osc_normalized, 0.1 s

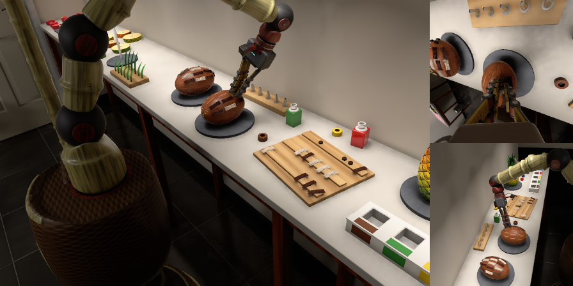R 546 73 974, -38 34 -86, 19 -89 -43, 11. Base. Camera 48 -921 1510, 30 77 -55, 90 -43 -11

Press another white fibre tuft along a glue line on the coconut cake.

[-0.003, -0.002, -0.002, -0.004, 0.008, 0.002, 0.87, 0.000, 0.000, 0.000]
